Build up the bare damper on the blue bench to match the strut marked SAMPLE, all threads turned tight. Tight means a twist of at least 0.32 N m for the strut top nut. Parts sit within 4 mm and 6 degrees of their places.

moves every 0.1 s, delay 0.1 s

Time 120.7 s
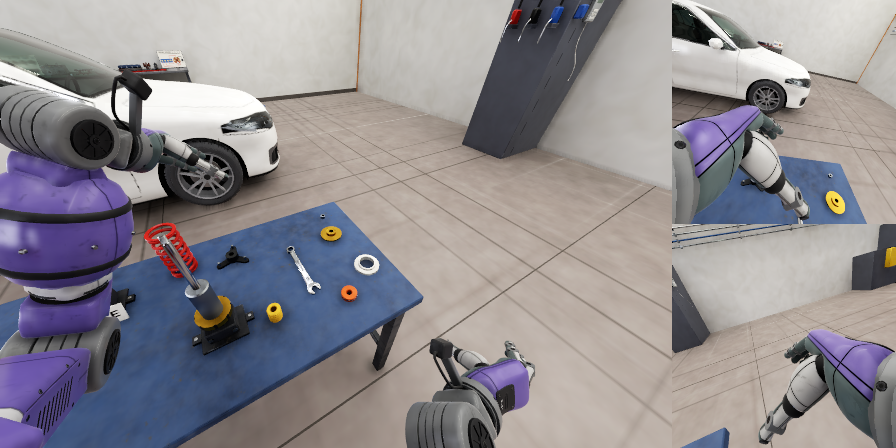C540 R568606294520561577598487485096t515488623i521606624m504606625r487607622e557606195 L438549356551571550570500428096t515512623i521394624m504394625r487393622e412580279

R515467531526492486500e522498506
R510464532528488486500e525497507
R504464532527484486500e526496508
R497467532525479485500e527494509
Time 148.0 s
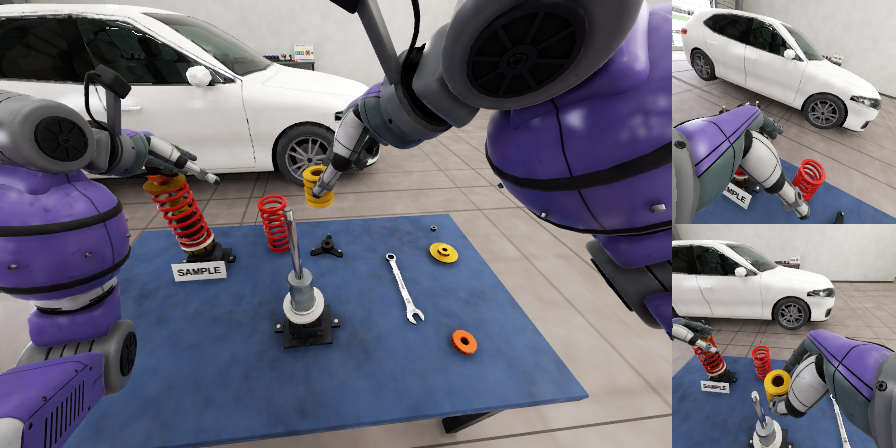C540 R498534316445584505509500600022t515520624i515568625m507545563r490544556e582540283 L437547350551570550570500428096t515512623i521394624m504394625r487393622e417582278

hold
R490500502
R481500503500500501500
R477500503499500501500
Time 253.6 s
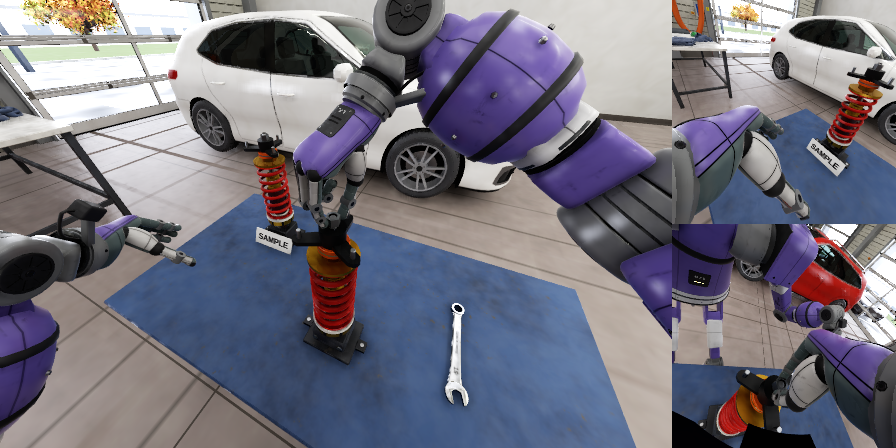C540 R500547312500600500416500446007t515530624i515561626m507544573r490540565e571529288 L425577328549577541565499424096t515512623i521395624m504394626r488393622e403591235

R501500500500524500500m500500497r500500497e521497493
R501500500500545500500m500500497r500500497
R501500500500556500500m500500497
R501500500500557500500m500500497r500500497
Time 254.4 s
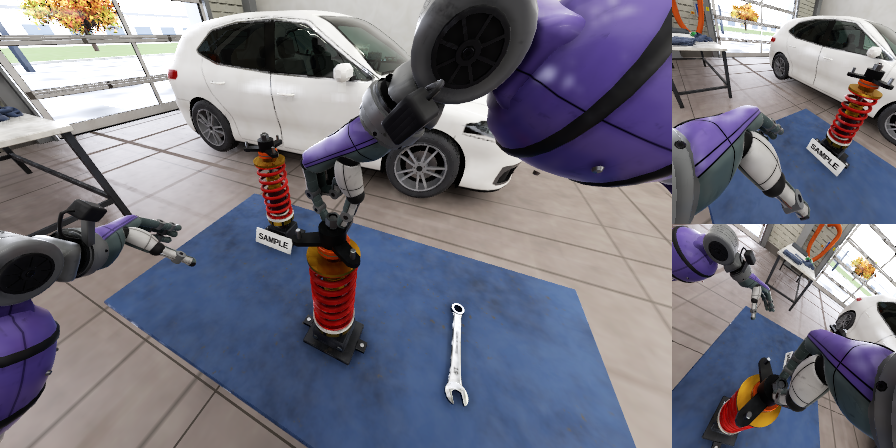C540 R501548312501600500431501572006t515531624i516560625m507544566r490541558e588518279 L425577329549577542565499424096t515512623i521395624m504394626r488393622e403591235

R500500500500559501500m500500497r500501498
R500500500501555500500t502513496i503486495m500500498r500501499
R499499500501537500500t501505499i501495499m500500499e471479507
R499499500501517499500t500499500i500501500m500500502r500499501
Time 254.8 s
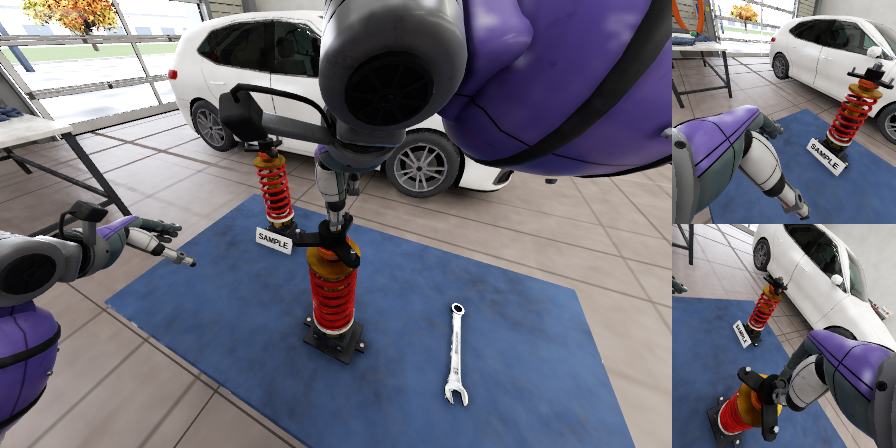C540 R501547312499600500498500600007t514531624i516560626m507544564r490542556e577508282 L425577329549577541565499424096t515512623i521395624m504394626r488393622e404591235

Rt501499500
Rt501499500i499502500
R499500500500500500500t501498500i499502500
R500500500500498500500t501496500i499506500m500500501r500500501
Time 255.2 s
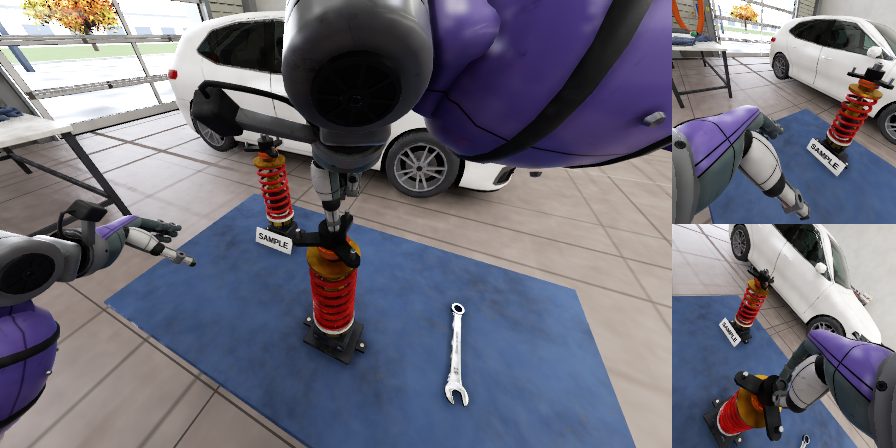C540 R501547312500600500502500600010t514528624i515563626m507544566r490541557e576507282 L425577329549577541565499424096t515512623i521395624m504394626r488393622e403591235

R500501500500479500500t501495500m500500502r500500505
R500501500500457500500t501497500r500499506
R501500500500447500500t501500500m499500502r500499506
R501500500500444500500t500501500m499500502r500500504
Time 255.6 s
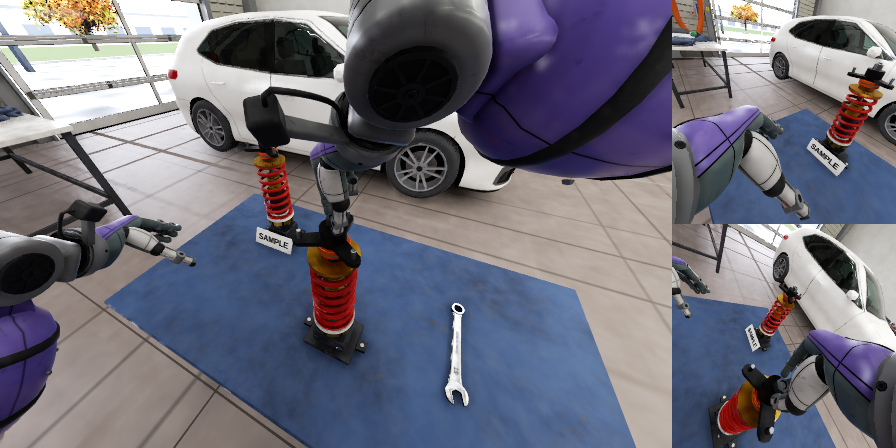C540 R500547312501600500453501588017t515524624i515568626m507544568r490540563e585514280 L425577329549577541565499424096t515512623i521395624m504394626r488393622e403591235

R500500500500443501500
R500500500500444501500m500500502
R500500501499443501500m500500502r500500501
R499500500499444500500t500502500i500496499m500500505
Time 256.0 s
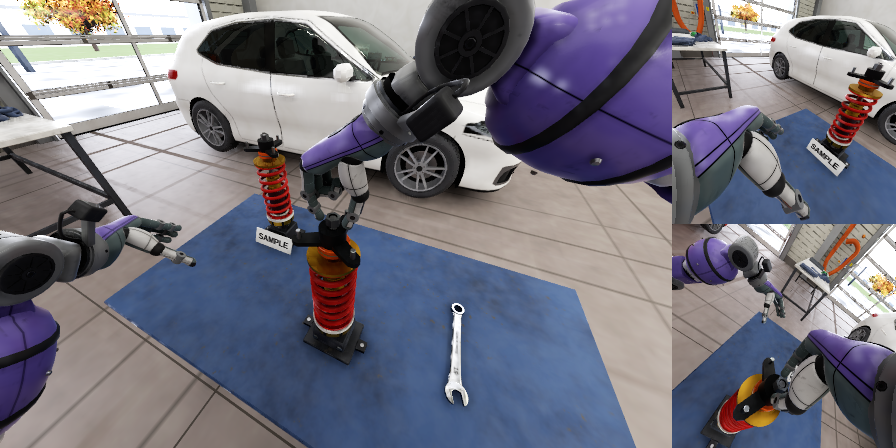C540 R501547312501600500403501524016t515525624i515569626m506544570r490540566e587526280 L425577329549577541565499424096t515512623i521395624m504394626r488393622e403591235

R499500500500444500500t500504500i501493499e469509516
R500500500500446500500t500504500i501494500m500500503
R500500500500463501500t500504500i500496500
Rt500504500i500501500
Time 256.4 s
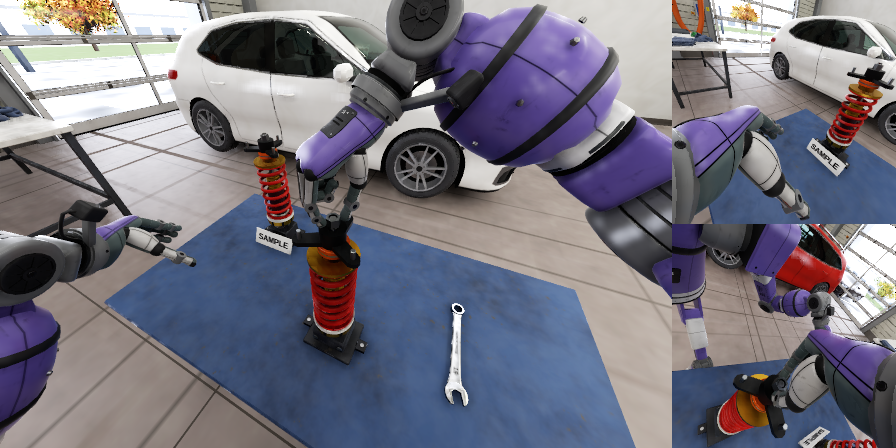C540 R500547312499600500411499454009t515529624i516563626m506544574r490540566e574529286 L425577329549577541565499424096t515512623i521395624m504394626r488393622e404591235

Rt500504500
R500500500500500499500t500502499i500496499
Rt501507498i501489498m500500498r500500498
R500500500500503500500t501506498i501491498m500500497r500500497
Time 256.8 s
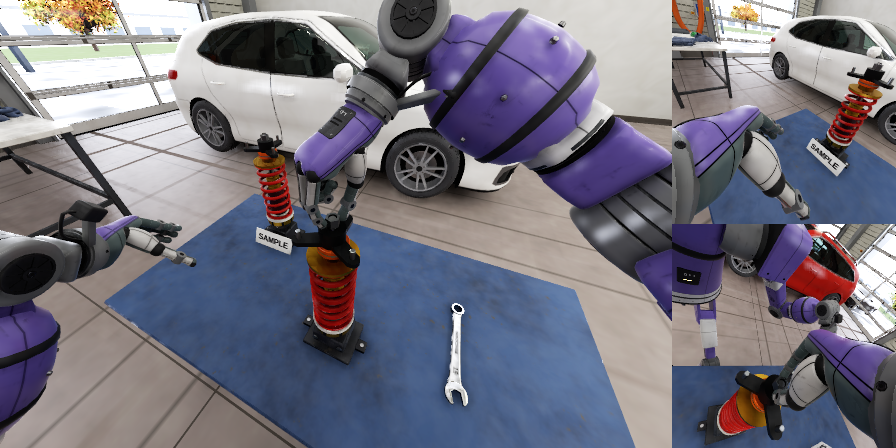C540 R500547312500600500412500452007t515530624i515562625m506544574r490540566e573529287 L425577329549577541565499424096t515512623i521395624m504394626r488393622e404591235

R500500500500521500500t501507498m500500497
R501500500500542499500t501508498i501493498m500500497r500500497e533495486
R501500500500553500500t501509498i501492498m500500497r500500497
R500500500500555500500t501511497i501490497m500500497
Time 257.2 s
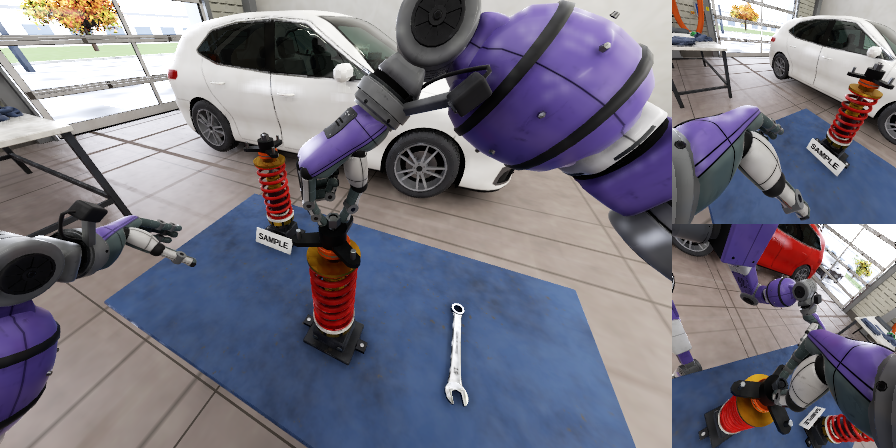C540 R500547312501600500400501501007t515531624i516561625m506544570r490540562e584527282 L425577329549577541565499424096t515512623i521395624m504394626r488393622e404591235

R500500500500556501500t502512497i502488496m500500497r500500497
R500500500501555501500t502514496i502487496m500500497
R500500500501556500500t502515495i502485495m500500497r500501497e499470496
R500500500500556500500t502516495m500500497
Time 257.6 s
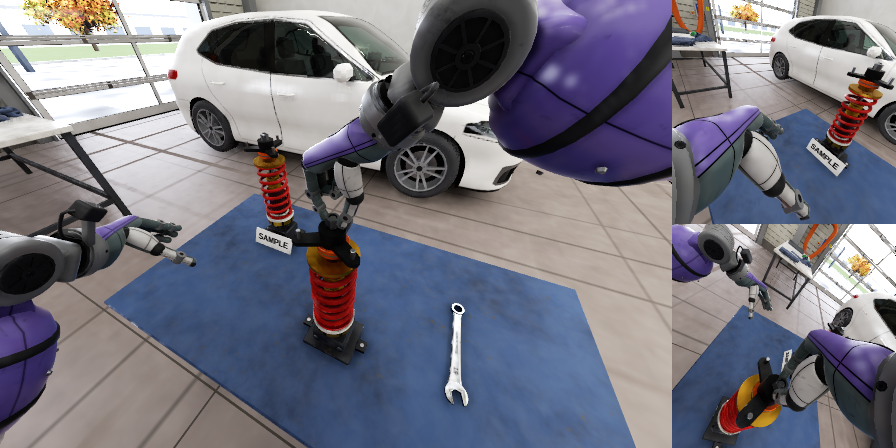C540 R501547312500600500433500575006t515531624i515561625m507544566r490540558e588516278 L425577328549577541565499424096t515512623i521395624m504394626r488393622e403591235

R499500500500556500500i503484495m500500497r500501498
R499500500501553500500t502513496i502487496r500501499
R499499500501537499500t501505499i501495499m500500501r500500501e470480508
R499500500501517499500t501500500i500501500
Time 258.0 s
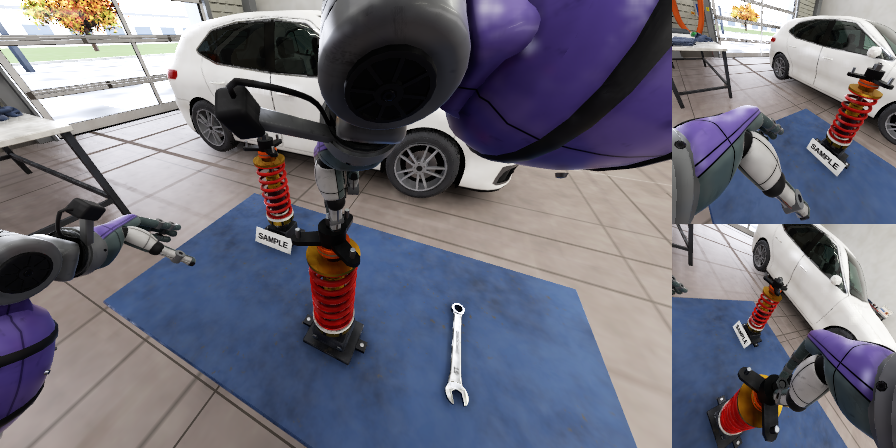C540 R501547312499600500498500600007t513531624i516561625m507544564r490542557e577506282 L425577328549577541565499424096t515512623i521395624m504394626r488393622e403591235

Rt501499500i500501500r500499501
R500500500t501499500i499502500
Rt501498500i499502500
Rt501496500i499504500
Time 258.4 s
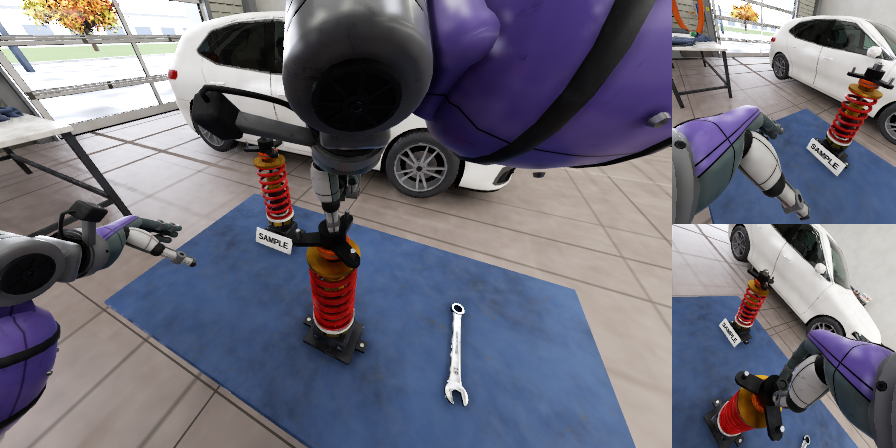C540 R500547312500600501502500600010t513528624i515563626m507544565r490541558e576506282 L425577329549577541565499424096t515512623i521395624m504394626r488393622e404591235

hold
Rt501498500i500504500m500500502r500500502
Rm500498504r500499505
Rm500498504r500499506
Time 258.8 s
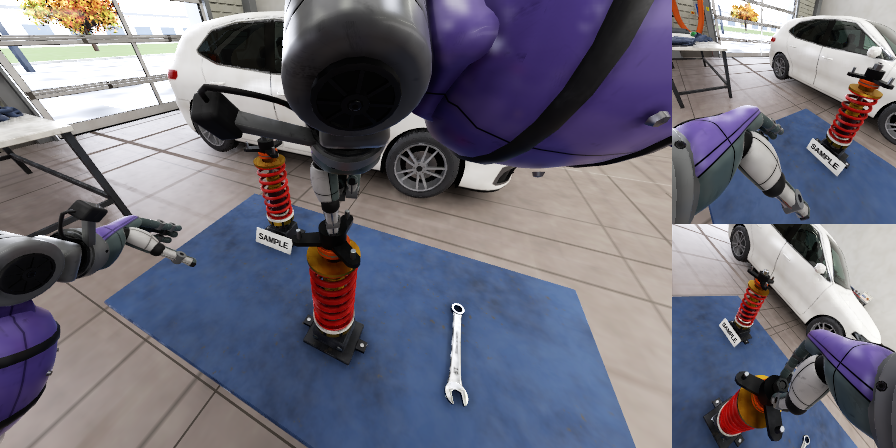C540 R501547312500600500502500600015t515525624i515568626m507544567r490540560e576506282 L425577329549577541565499424096t515512623i521395624m504394626r488393622e404591235

Rm500498504r500500505
Rm500500502
R500500500499497500500m500500502r500500502
R500500500499477500500m500500502
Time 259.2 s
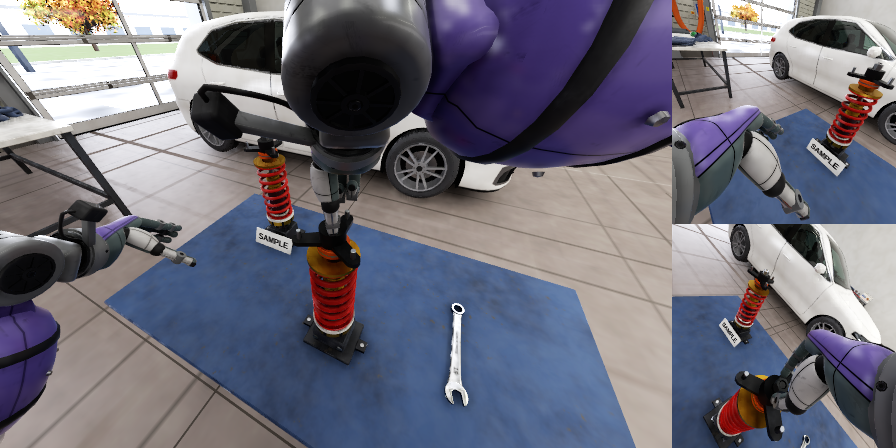C540 R500547312500600500501500600015t515525624i515568626m507542571r490540565e576506282 L425577329549577541565499424096t515512623i521395624m504394626r488393622e404591235

R500500500500456500500r500500501
R501501500500446500500m500501502e534524489
R501501500500444501500
R500500500500444501500
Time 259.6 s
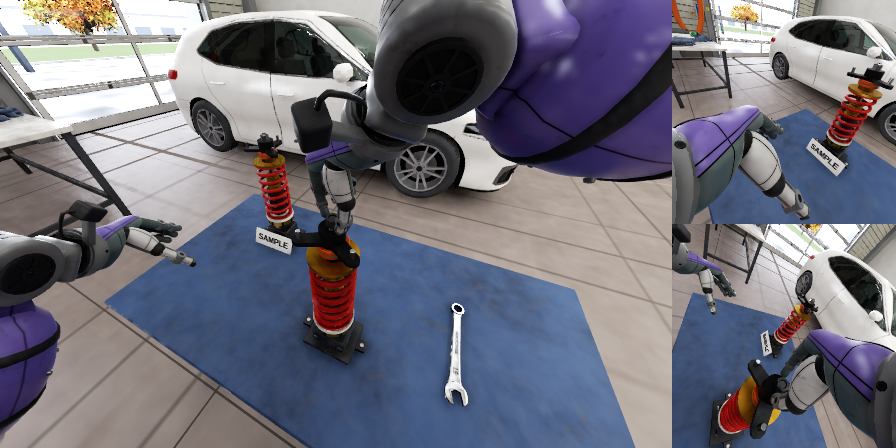C540 R500548312501600500434501575015t515525624i515568626m507542573r490540566e588516278 L425577329549577542565499424096t515512623i521395624m504394626r488393622e404591235

R500500501500445501500m499501501
R500499501500445501500
R500500500500444501500t500502500i500497500
R500500500500445500500t500504500i500494500
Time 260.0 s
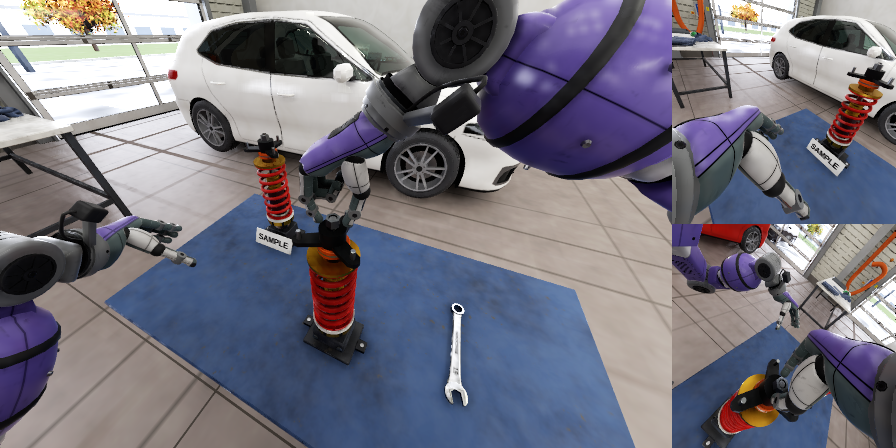C540 R501548312500600500400500503015t515526624i515568626m506543574r490540566e585526282 L425578329549577541565499424096t515512623i521395624m504394626r488393622e404591235

R499500500500447500500t500504500i500494500
R499500500500464500500t500504500i500493499
Rt500504500i501493499
R501501499500498499500t501500500i500498500
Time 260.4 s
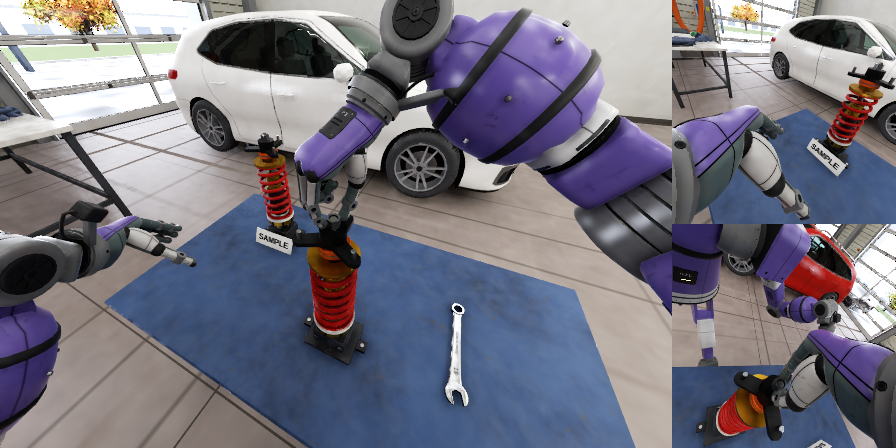C540 R500547312499600500412499452008t515529624i515562626m506543574r490540566e574528287 L425578329549577541565499424096t515512623i521395624m504394626r488393622e404591235

Rt501506498i501493498m500500499r500500499
Rt502512496i502486495m500500497r500500497
R500500501500503500500t502516495i503482493
R500500501500521500500m500500497r500500497e518497493
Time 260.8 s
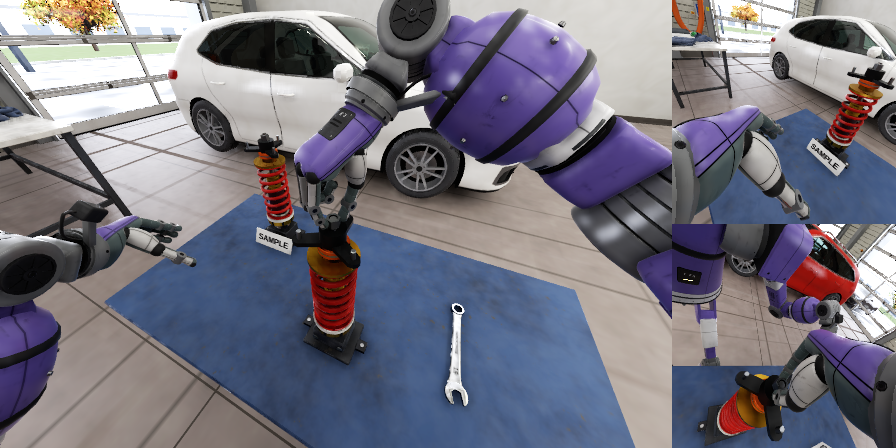C540 R500548312500600500411500454006t515531624i516560625m506543572r490540564e574529287 L425578329549577541565499424096t515512623i521395624m504394626r488393622e404591235

R501500501500542499500t502516495m500500497r500500497
R501500500500554500500t501516495m500500497
R501500500500556501500m500500497r500500497e531482482
R501500500500555501500
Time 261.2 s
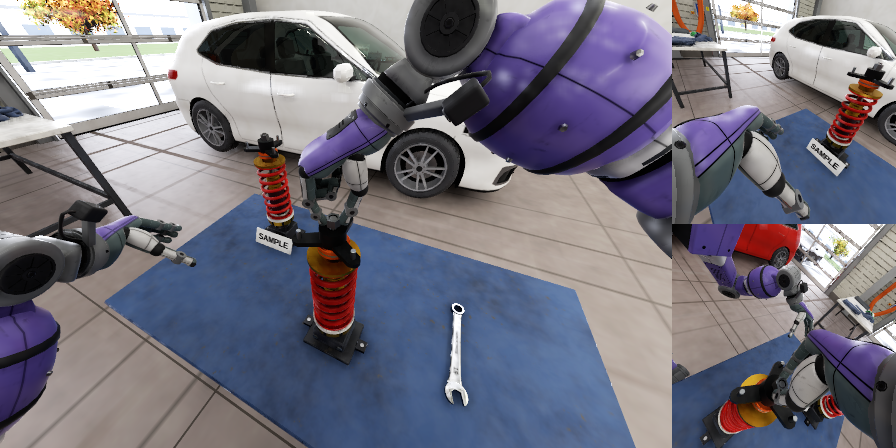C540 R500548312501600500403501523006t515531624i516560625m506544568r490540560e587524280 L425577329549577541565499424096t515512623i521395624m504394626r488393622e404591235

R500500500500554501500m500500497r500501497
R500500500501555500500
R500500500501555500500m500500497r500501498
R500500500500556500500e473467506
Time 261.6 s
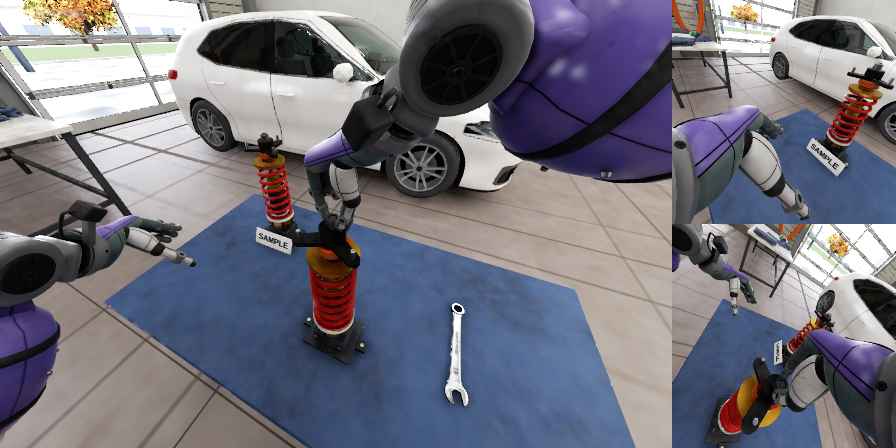C540 R501548312500600499448501586006t515531624i516560625m506544565r490541557e587513278 L425577329549577541565499424096t515512623i521395624m504394626r488393622e404591235

R500499500500556500500t501513496i502486495r500501499
R499499500501539500500t501506499i501494499
R499499500501519500500t500499500i500501500m500500501r500500501
Rt501499500i500501500r500499501
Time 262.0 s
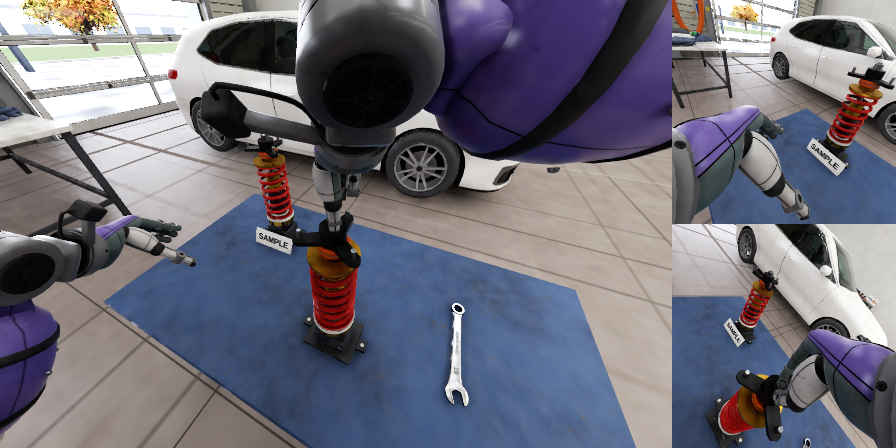C540 R501547312499600500502500600008t514530624i516561626m506544564r490542557e576504281 L425577329549577541565499424096t515512623i521395624m504394626r488393622e404591235

Rt501499500i500502500
Rt501499500i500502500
R500500500501499499500t501497500i499503500
R500500500500481500500t501497500
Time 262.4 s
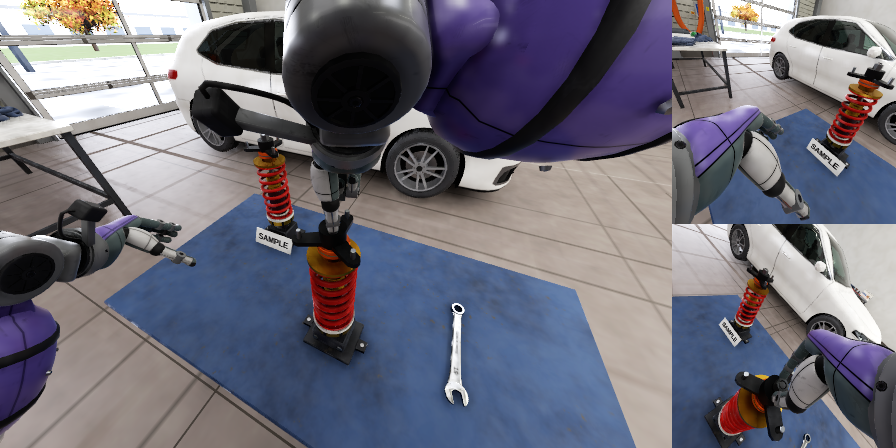C540 R501547312500600500503500600011t514527624i515564625m506544565r490541558e576504281 L425577329549577541565499424096t515512623i521395624m504394626r488393622e403591235

R499500500500459500500i500503500m500500501
R501501500500448500500t501500500i500503500m500500502r500499504
R501501500500443500500r500499506e529527491
R500500500500444501500i500502500m500498504r500499506
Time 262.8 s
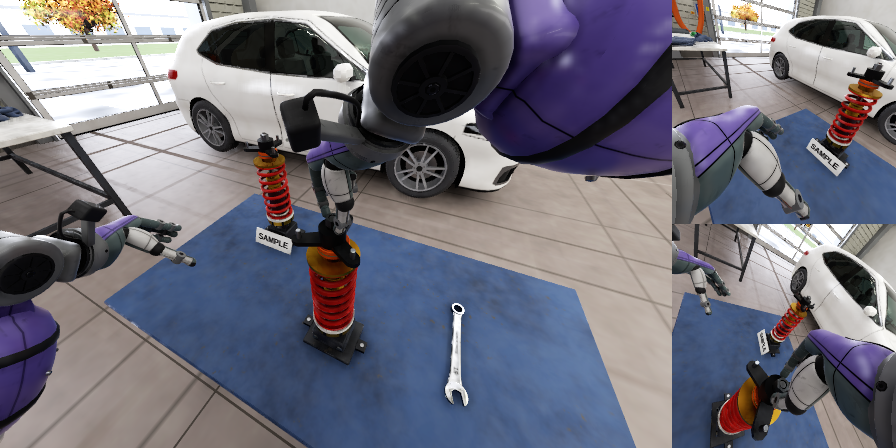C540 R500548312501600500438501579015t515526624i515567625m506544567r490540561e588514278 L425577329549577541565499424096t515512623i521395624m504394626r488393622e403591235

R500499500500445501500m500498505r500500504
R500500500500446501500t500499500r500500503
R500500500499444501500t499500500i500499500m500502505
R499500500499443500500t500504500i500495500
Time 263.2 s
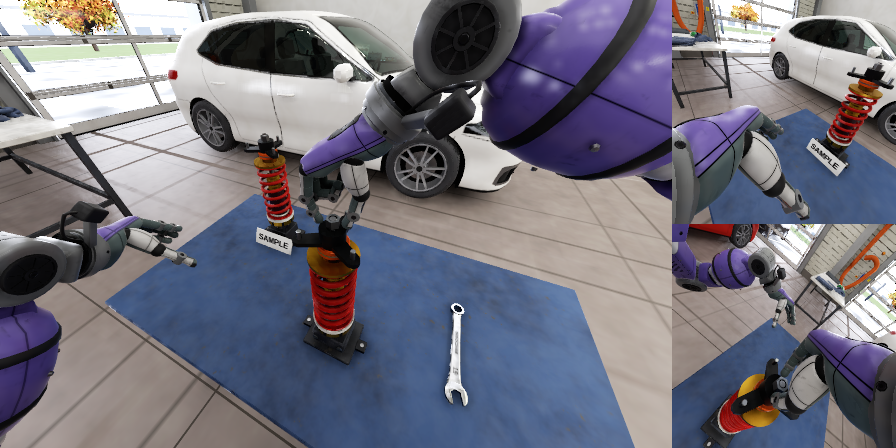C540 R501548312500600500400500509014t515526624i515568626m506542572r490540566e586525281 L425578329549577541565499424096t515512623i521395624m504394626r488393622e404591235

R499500500500443500500
R499500500500460501500i500495500
R500500500500482500500t499499500i500494500
Ri500494500
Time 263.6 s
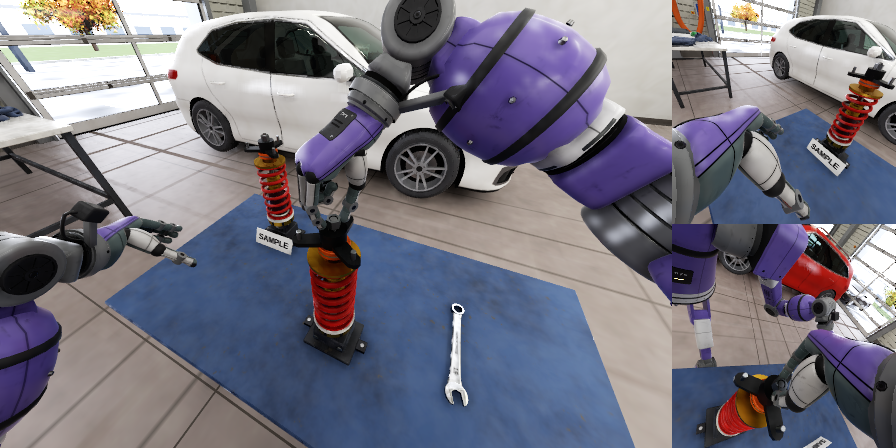C540 R500548312499600500412499453010t515529624i515563626m506544574r490540566e575528286 L425578329549577541565499424096t515512623i521395624m504394626r488393622e404591235

Rt500501500i500497499
Rt501507498i501492497m500500498r500500499
Rt501513497i502487495m500500497r500500497
Rt501513496i502486495
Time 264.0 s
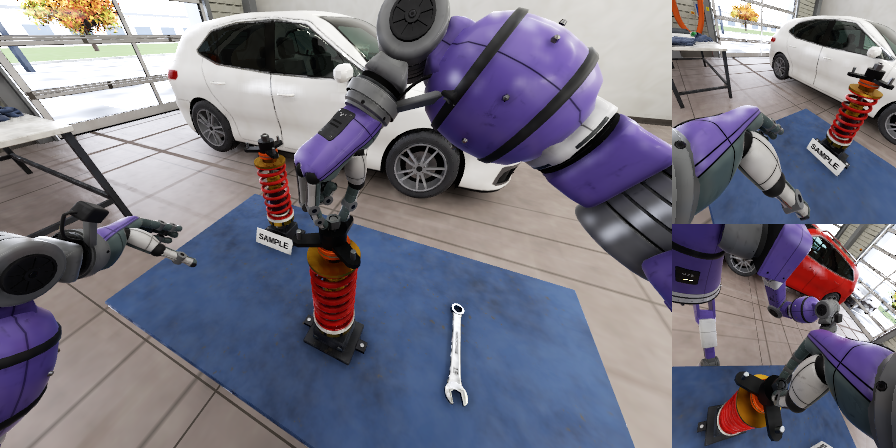C540 R500548312500600500412500453007t515530624i515561625m506544573r490540565e574528287 L425578329549577541565499424096t515512623i521395624m504394626r488393622e404591235

R500500500500501500500t501508498i502491497m500500497r500500497
R500500500500517500500t501505499i501493498m500500497r500500497e514496495
R501500500500539500500m500500497
R501500500500551500500m500500497r500500497
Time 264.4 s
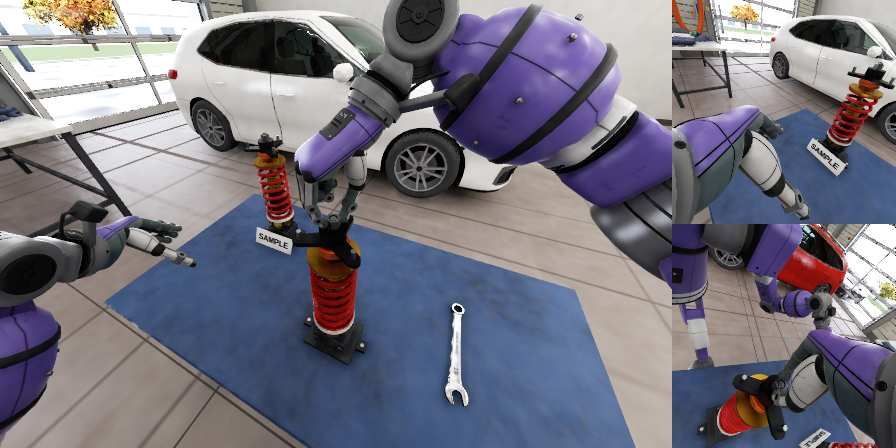C540 R500547312500600500402500479008t515530624i516561625m506544569r490540561e581526284 L425577328549577541565499424096t515512623i521395624m504394626r488393622e404591235

R501500500500554500500t500508498i501491497m500500497r500501497e531483482
R500500500500555500500t501510497i502489496m500500497
R500500500500554501500t501511497i502487496m500500497r500501498
R500500500501553501500t502513496i502485495m500500497r500501498
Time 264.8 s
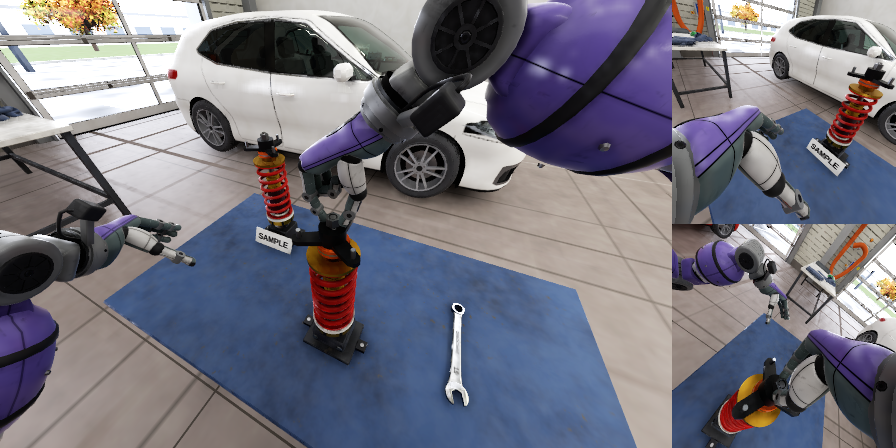C540 R500547312501600499417501555007t514530624i516560625m507544566r490541558e590517278 L425577328549577541565499424096t515512623i521395624m504394626r488393622e403591235

R500500500501556500500t503515496i503484495m500500497
R500500500500556500500i503484494m500501498r500501499e475467505
R500500500500555500500r500501499
R499500499501543500500t501507498i500493497
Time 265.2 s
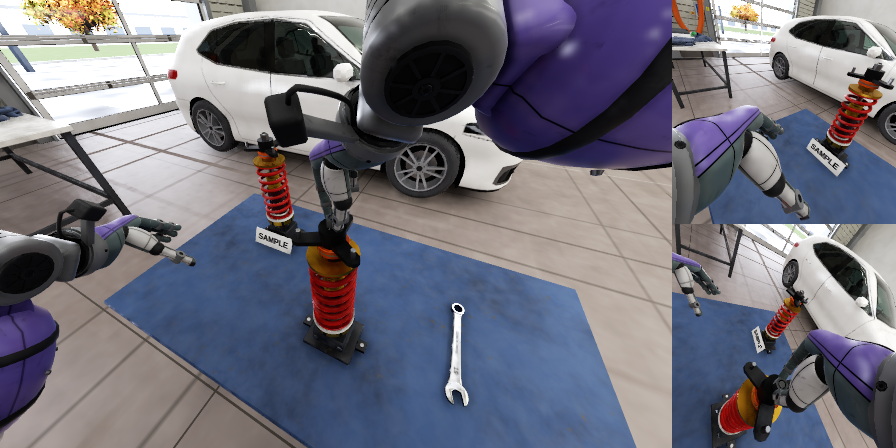C540 R501548312500600499483501599007t515530624i516560625m507545563r490542556e580505279 L425577329549577541565499424096t515512623i521395624m504394626r488393622e403591235

R499500499501522500500t500500499i499500500m500499501r500499500
R499500500501508499500t501499500i500501500r500499501
R500500500500502499500t501498500i500501500
Rt501498500i500502500
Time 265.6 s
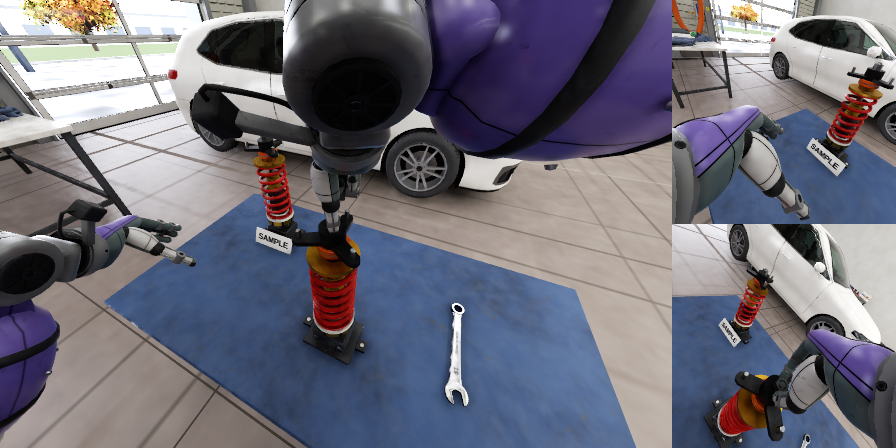C540 R501547312500600500504500600010t514528624i516562625m507544564r490542557e575502281 L425577328549577541565499424096t515512623i521395624m504394626r488393622e403591235

Rt501497500i500503500
Ri500504500
Ri499505500m500500502r500499503
Rm500500504r500499505
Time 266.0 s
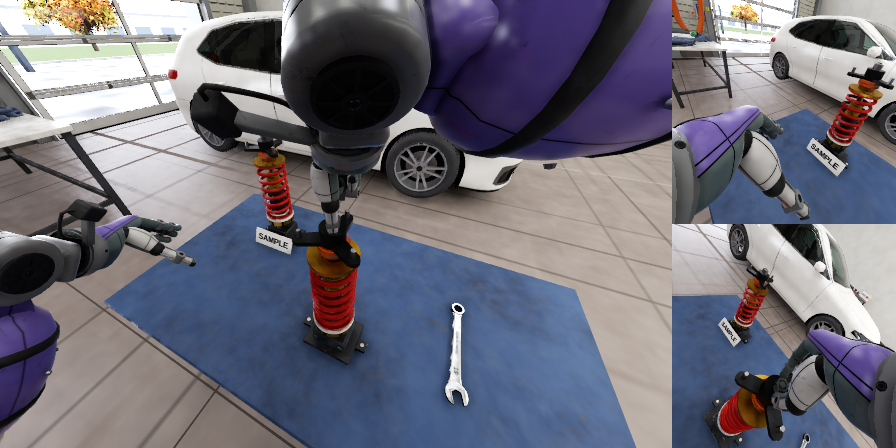C540 R501547312500600500503500600015t514526624i515566625m507544564r490541557e576502281 L425577328549577541565499424096t515512623i521395624m504394626r488393622e403591235

Rm500499507r500499506
Rt500500501m500499507r500500506
Rr500500504
hold
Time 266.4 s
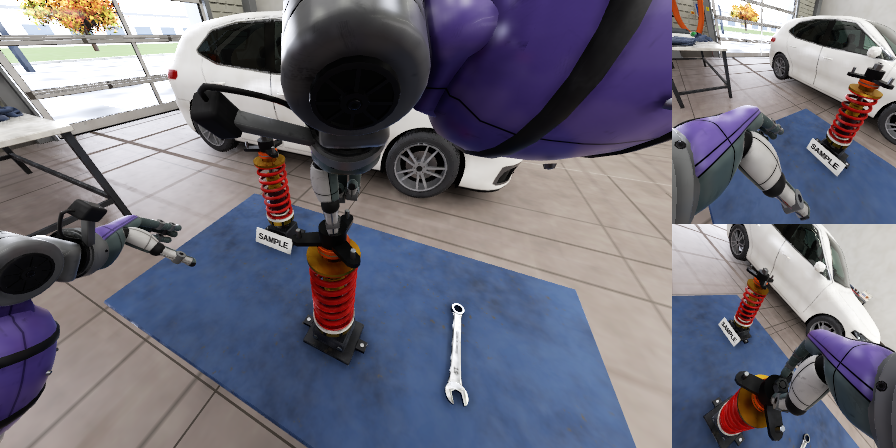C540 R501547312500600500503500600015t514525624i515569625m507543572r490540565e576502281 L425577328549577541565499424096t515512623i521395624m504394626r488393622e403591235

R500500500500486500500m499500502r500500501
R499500500500463500500e530515492
R500500500500449500500m500501502
R501500500500444500500m500501501
